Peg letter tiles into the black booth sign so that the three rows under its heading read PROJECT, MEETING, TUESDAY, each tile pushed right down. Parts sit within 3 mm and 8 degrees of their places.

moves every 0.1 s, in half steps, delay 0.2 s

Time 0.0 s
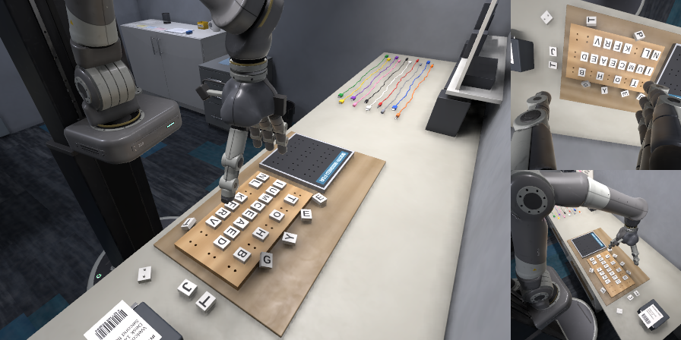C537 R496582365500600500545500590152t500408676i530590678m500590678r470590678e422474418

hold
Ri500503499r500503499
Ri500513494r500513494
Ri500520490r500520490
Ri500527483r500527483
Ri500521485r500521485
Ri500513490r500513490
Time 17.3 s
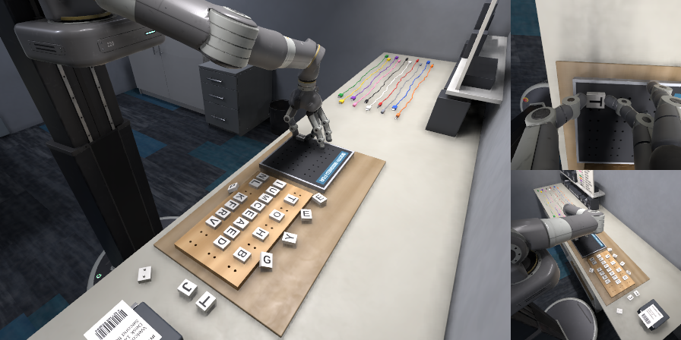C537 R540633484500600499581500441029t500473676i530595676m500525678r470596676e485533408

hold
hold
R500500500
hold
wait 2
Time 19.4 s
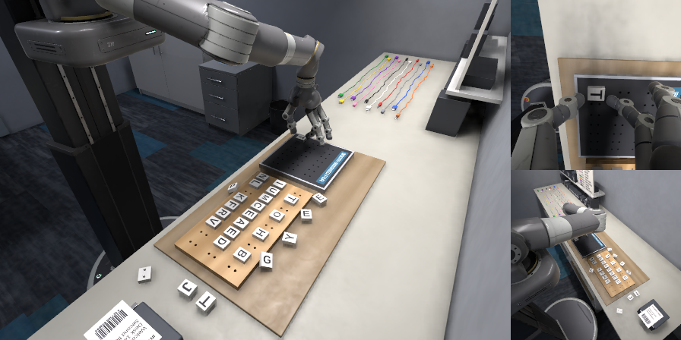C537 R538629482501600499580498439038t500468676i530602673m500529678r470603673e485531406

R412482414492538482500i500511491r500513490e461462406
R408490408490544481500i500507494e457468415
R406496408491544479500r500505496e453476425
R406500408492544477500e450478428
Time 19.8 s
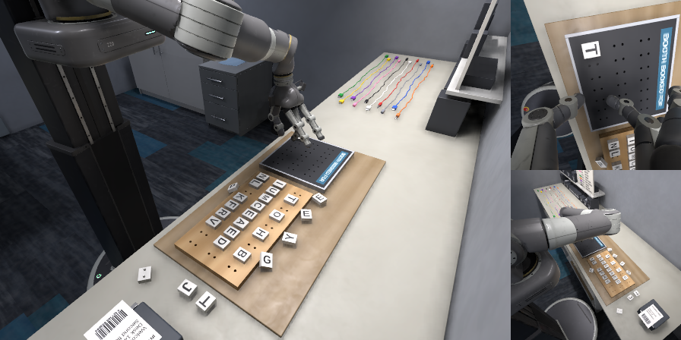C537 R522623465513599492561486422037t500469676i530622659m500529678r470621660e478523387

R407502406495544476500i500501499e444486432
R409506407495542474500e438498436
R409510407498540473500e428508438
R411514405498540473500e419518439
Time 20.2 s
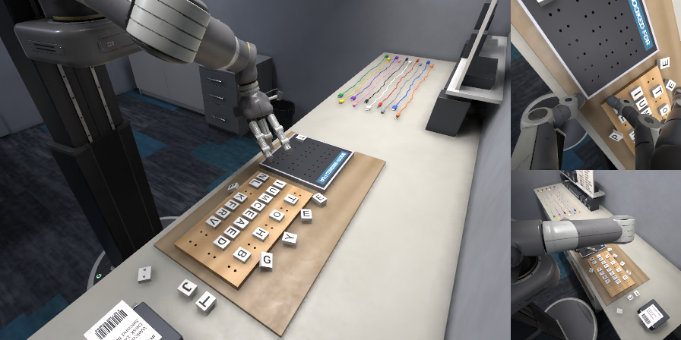C537 R502623444526595482529474408037t500469676i530624657m500529678r470625657e466519370

R418520410499534476500e414522446
R427526420500528478500e413524454
R447530439499518487500
R470530462498508495500
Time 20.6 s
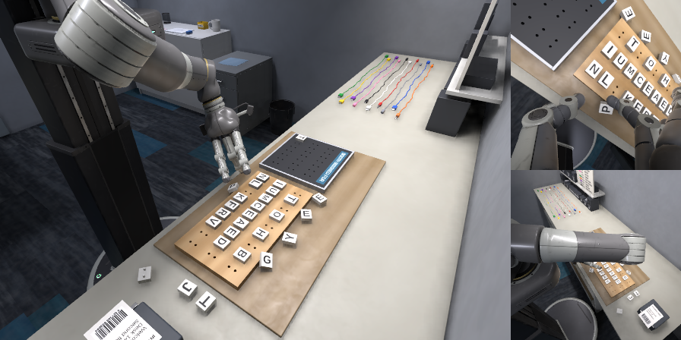C537 R483626424538588473497472404037t500469676i530624657m500529678r470625657e447522356

R490522481498504499500
R498510495
R499502497500500500500
hold
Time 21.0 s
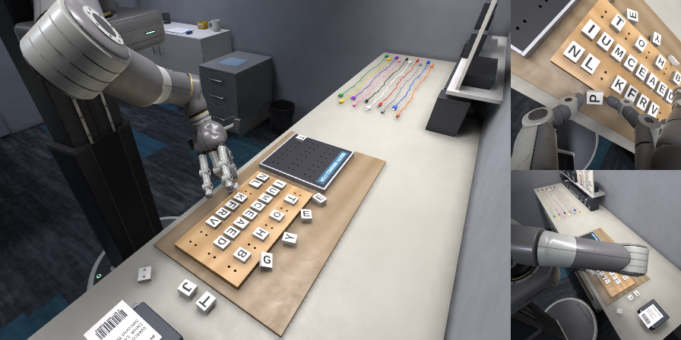C537 R478632417540586470490472405037t500469676i530624657m500529678r470625657e438524352

hold
hold
R502502501501500503500
R504506500
R505510498501500503500
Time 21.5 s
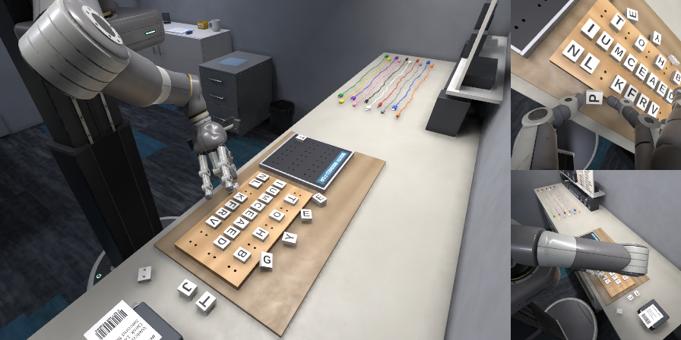C537 R477632416540586470490472405037t500469676i530624657m500529678r470625657e438524352

R504510500
R505510498
R503510497
R503510497
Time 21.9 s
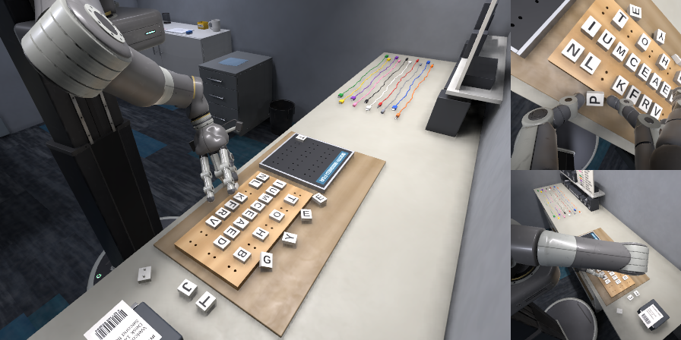C537 R478634416539587471490472404037t500469676i530624657m500529678r470625657e439524352

R503508497
hold
hold
Rt500501500m500498500
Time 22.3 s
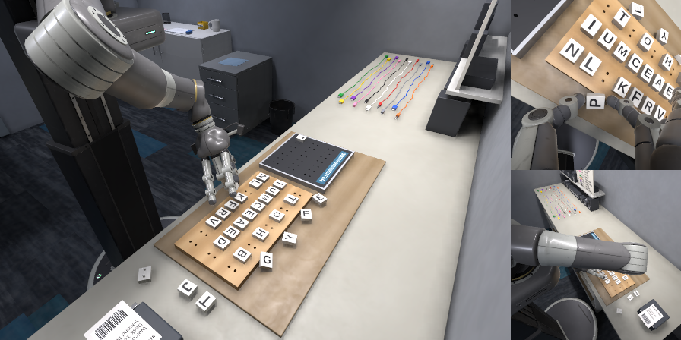C537 R479636416539587471490473404037t500469676i530624657m500529678r470625657e439524352

Rt500504500m500495500
Rm500495500
Rt500504500m500495500
Rt500501500m500497499
Rt500503499i500497503m500493498r500497502
Rt500506498i500493506m500489496r500493506
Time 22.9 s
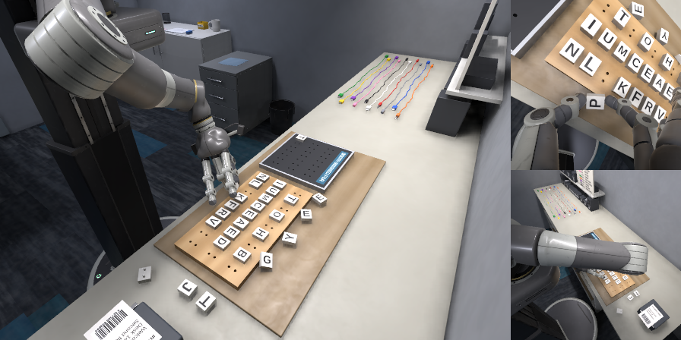C537 R479636415539587471490473404031t500471676i530624657m500526679r470625657e439524352

R500494500i500493506r500493506
R500484500t500507498i500492506r500492506e493494495
R507470503502504501500i500492506r500492506e493490495
R520458510504508500500i500492506r500492506
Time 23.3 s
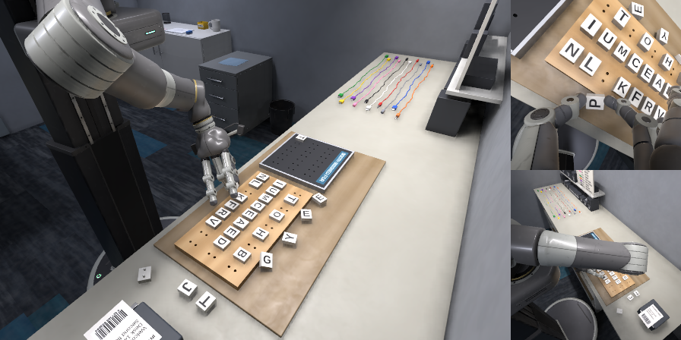C537 R479635415539587471490473404029t500472676i530619662m500524678r470619662e439524352

R545458527512522496500i500492505r500492505
R573466543524544495500i500492505r500492505
R589476552532558496500i500492505r500493504e519544523
R592482550532564496500i500492505r500493504e527550530
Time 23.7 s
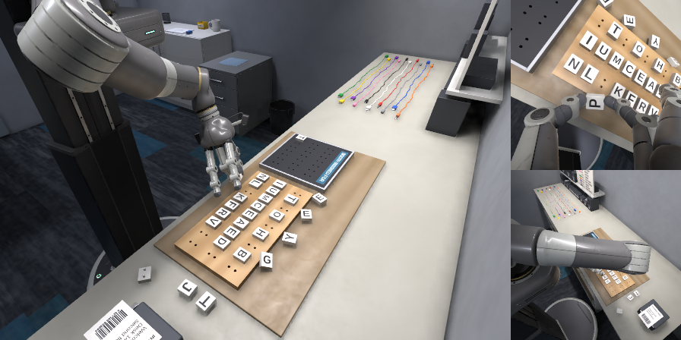C537 R484627418537588472482477404029t500472676i530610669m500524678r470609669e439522352

R590488550531566498500i500493504r500494503e535546536
R587492551529564497500e540540540
R587494551527564498500r500496501e546534547
R586496548527566498500e549528550
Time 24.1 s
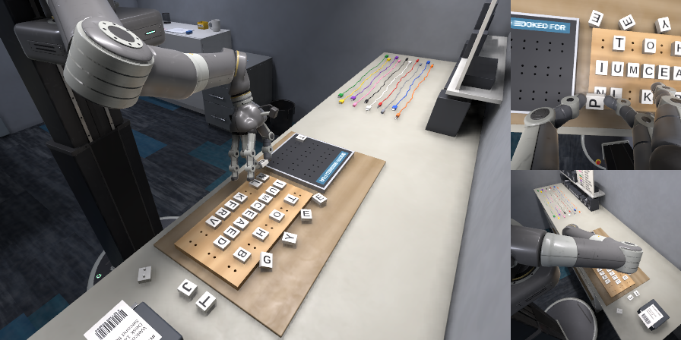C537 R504623430527594478438500422029t500472676i530600674m500524678r470600674e446532358

R586498548526568500500i500498500r500497501e552522553
R586500548523568501500e561506557
R587500551520568504500i500498501e572478562
R590502550520568504500
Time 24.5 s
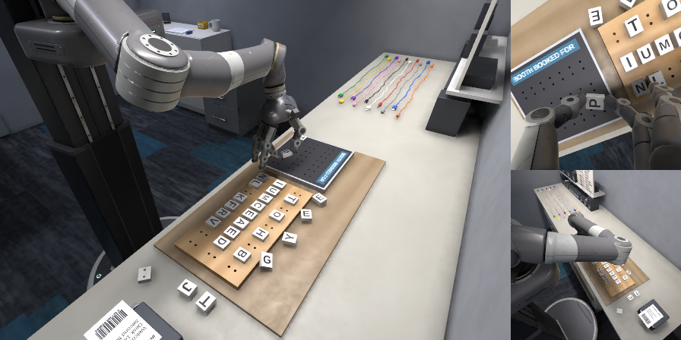C537 R523622441518597486407511464029t500472676i530597675m500524678r470596675e457538370

R592504550517570505500
R594510551515570506500e558502586
R592514550512562507500e552508595
R582520547509554506500e545504596
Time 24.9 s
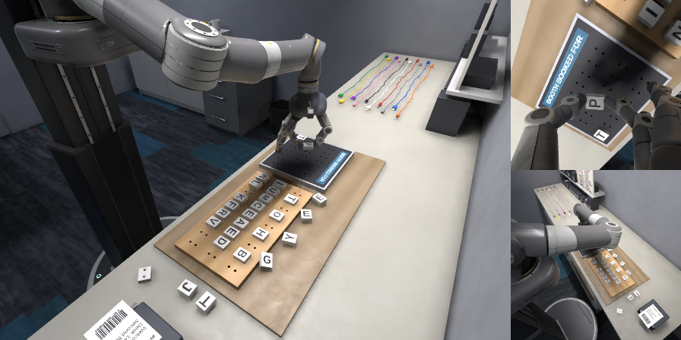C537 R542623452507600493402508519029t500472676i530596676m500524678r470595676e473534385

R564522535506536502500e532504580
R541524521503516499500
R520518508
hold
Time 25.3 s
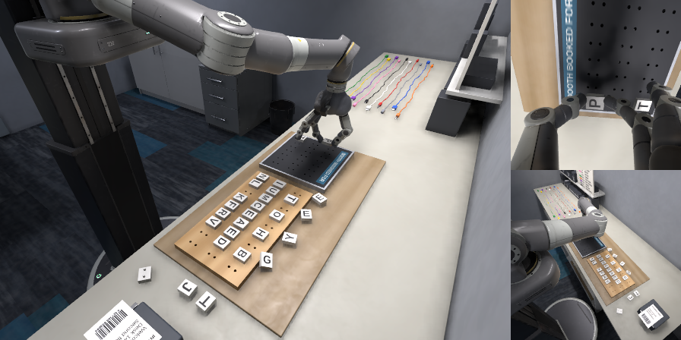C537 R560627463499600499418499557029t500472676i530595676m500524678r470595676e483535407

hold
hold
hold
R501502498
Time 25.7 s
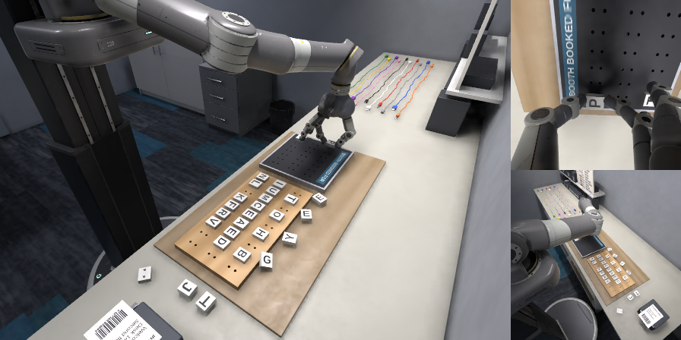C537 R563629464500600500419500559029t500472676i530595676m500524678r470595676e484536410

R501506498
R502510501
R502510501
R502510501503498499500
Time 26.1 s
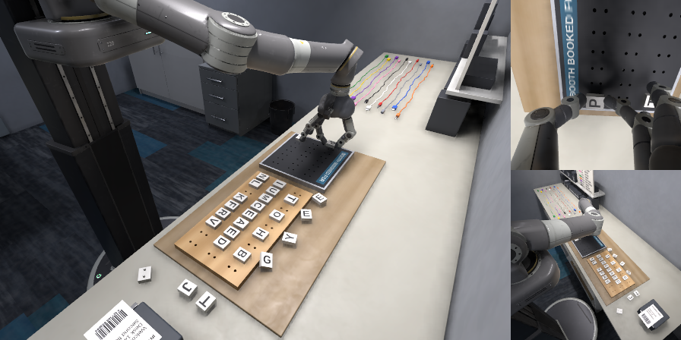C537 R563630464500600499419500558029t500472676i530595676m500524678r470595676e484536410

R500510500
R500512500500500500500
R500512500
R500512500
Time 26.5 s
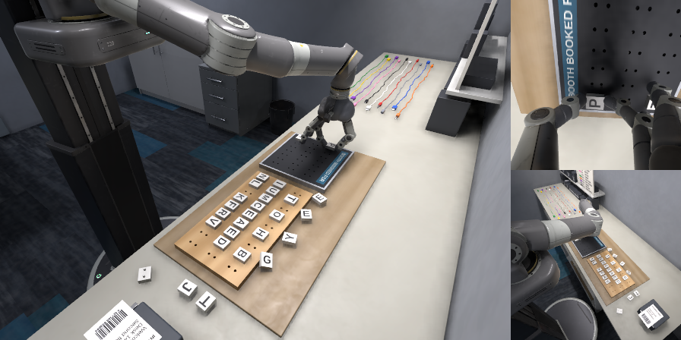C537 R563632464500600500418500558029t500472676i530595676m500524678r470595676e484537411

R500508500
R500500500
hold
hold
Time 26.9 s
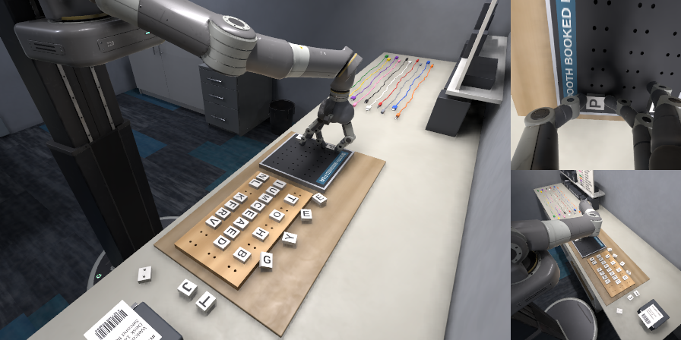C537 R563634464500600500418500558029t500472675i530595676m500525678r470595676e484538412

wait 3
Ri500499500m500491498
Rt500503499m500495499
Rt500499500i500501500m500501500
Rt500498500i500501500m500502500
Rt500497500m500503500
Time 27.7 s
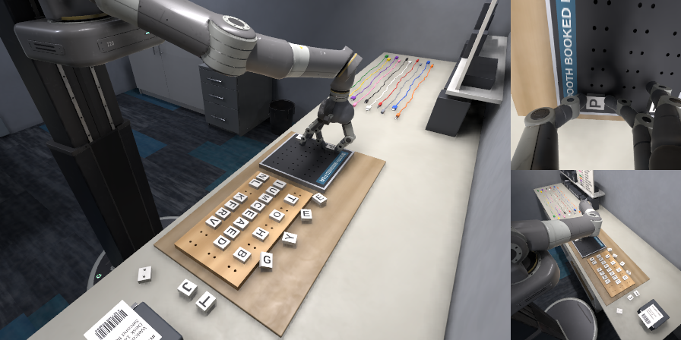C537 R563634464500600500418500558030t500472675i530594677m500525678r470595676e484538412

R498500499m500502500
Rt500499500
R500494500
R500486500
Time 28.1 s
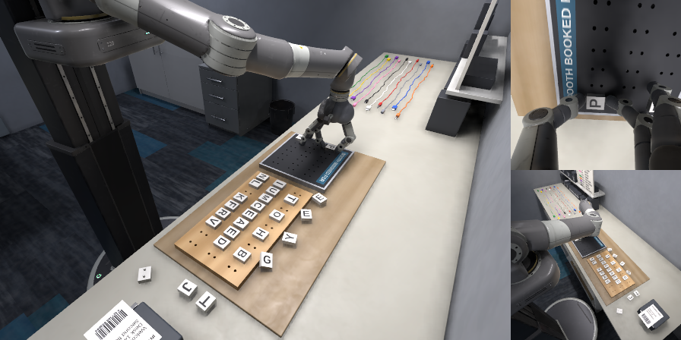C537 R563634464500600500418500558035t500469675i530596676m500528678r470595676e484538412

R495474496i500513493m500501500r500513493
R488460487t500499500i500517490r500520489
R471458465i500516490m500501500r500520488
R444466441i500515490r500516489e466492408
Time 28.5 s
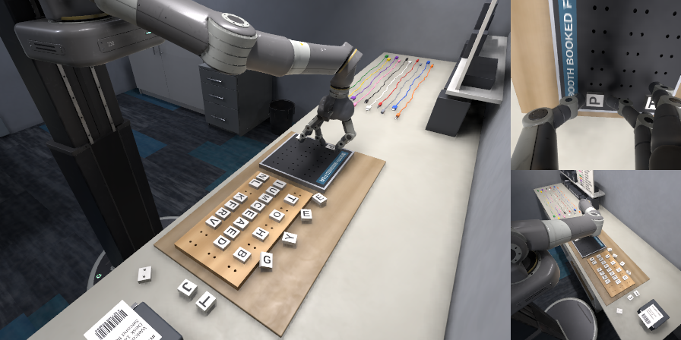C537 R562630464500600500418500558036t500469676i530602673m500528678r470602672e484536410

R428476423i500513490r500510492e448500395
R423482414i500509492r500506495e439498395
R421490414499502502500i500505495r500503497e433498404
R419496413r500502498e429500410
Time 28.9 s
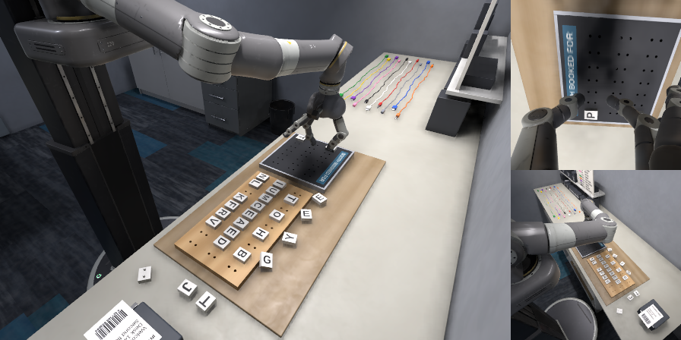C537 R550623450501600500418501558037t500469676i530621660m500529678r470622660e476534391

R419500413i500502499e424500417
R419502413r500501499e419500424
R419506413e413502432
R421510414e418482436
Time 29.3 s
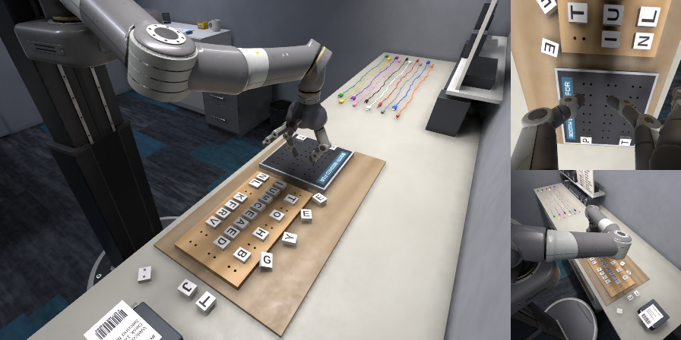C537 R532622431502600500419501558037t500468676i530625656m500529678r470624657e460534370

R425516420e428466443
R433522427e432480455
R448526447501502503500e442502472
R471526466e470502488
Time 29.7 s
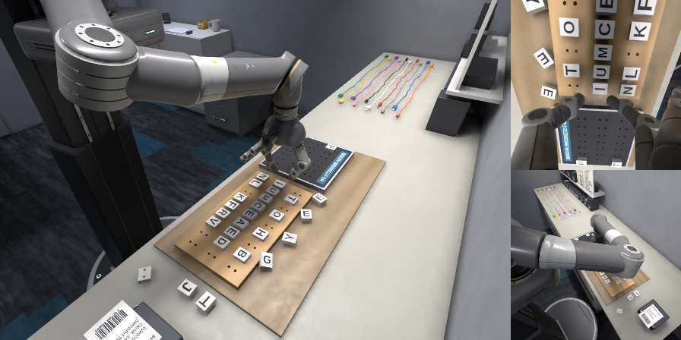C537 R515625413501600500419501558037t500468676i530625657m500529678r470624657e441531356

R487520484e493492495
R496508494e503492499
hold
hold
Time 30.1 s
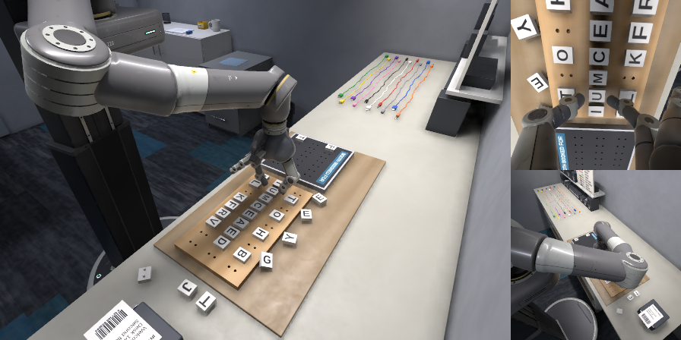C537 R509630406501600500419500559037t500468676i530625657m500529678r470624657e433530351

R500500500
R499504502
R500506504
R500508506
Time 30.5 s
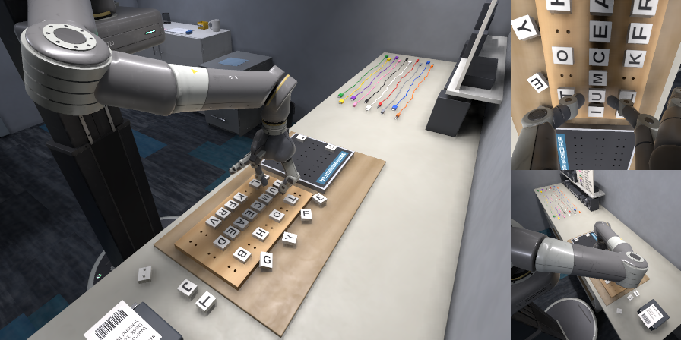C537 R509630407500600500419500559037t500468676i530625657m500529678r470624657e433530351

R500510506
R500510504
R500510500e510494502
R498512499e511486500
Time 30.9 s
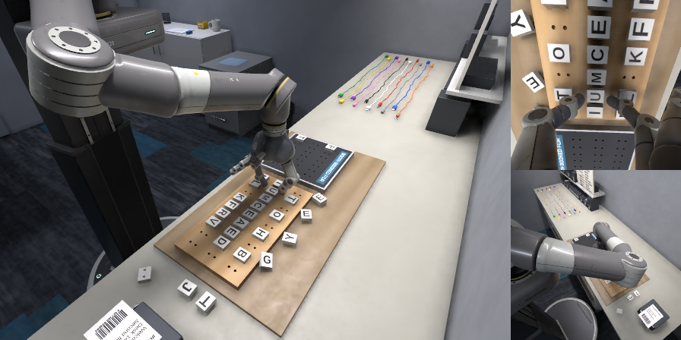C537 R509632408500600500419500559037t500468676i530625657m500529678r470624657e434531352

R500510500e511486500
R500508500e510492502
hold
hold
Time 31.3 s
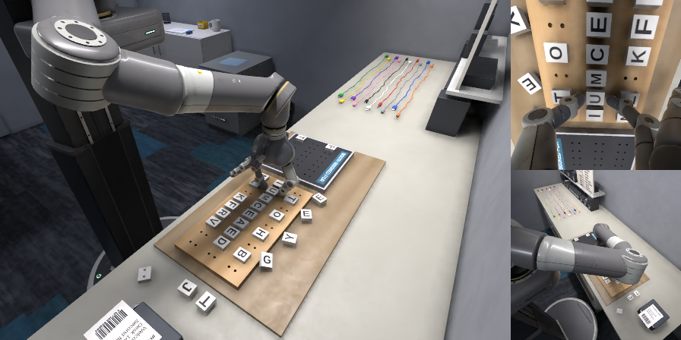C537 R509634408500600500419500559037t500468676i530625657m500529678r470624657e436529352

hold
Rt500504500m500496500
hold
Rt500504500m500496500
Rt500501500m500496500
